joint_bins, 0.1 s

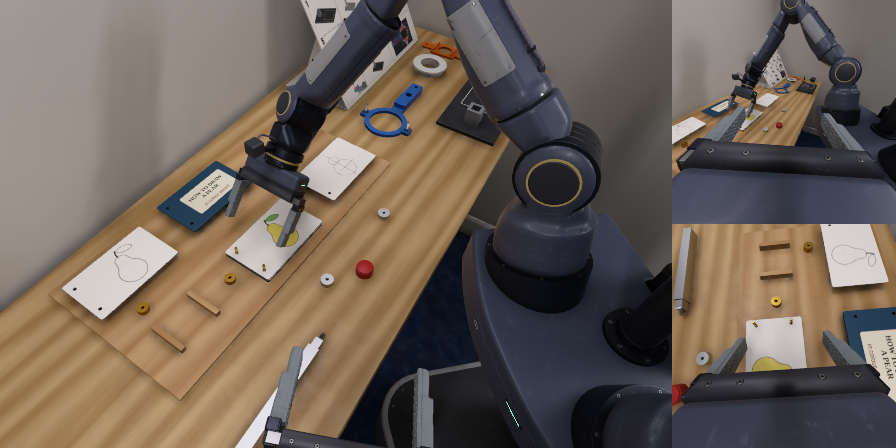R joints 39 37 4 101 42 33 59, 496 -346 62, 45 45 -77, 71 -71 0, 110. L joints 12 37 11 96 48 86 52, 415 47 299, -35 -93 -15, -94 35 -1, 110. Torso joints 532. Base. Camera 487 205 731, -16 -61 -77, -98 20 4

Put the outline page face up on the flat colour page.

121 136 126 114 126 131 137 255 128 128 128 128 128 128 128 255 128 128 128 128
